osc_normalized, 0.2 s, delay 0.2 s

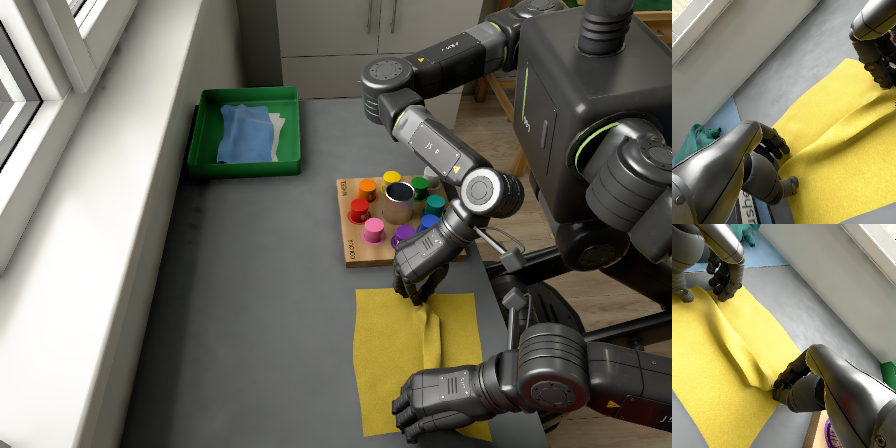R 327 226 17, -5 -1 -100, 96 28 -5, 0, tips 16 39 126, 22 52 126, 4 52 126, -13 47 121, -28 49 109. L 334 422 17, -3 1 -100, -99 13 3, 35, tips 15 -22 124, 21 -71 125, 4 -72 125, -13 -71 122, -28 -73 109. Base. Camera 476 671 687, -1 -67 -74, -100 1 0

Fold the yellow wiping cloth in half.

[0.000, 0.000, 0.000, 0.000, 0.000, 0.000, 1.00, 0.000, 0.000, 0.000, 0.000, 0.000, 0.000, 0.000, 0.000, 0.000, 0.000, 0.000, 0.000, 0.000, 0.000, 0.000, 0.000, 0.000, 0.000, 0.000, 0.000, 0.000, 0.50, 0.000, -0.008, 0.000, 0.000, 0.013, 0.000, 0.000, 0.017, 0.000, 0.000, 0.021, 0.000, 0.000, 0.019, 0.000, 0.000, 0.000, 0.000]
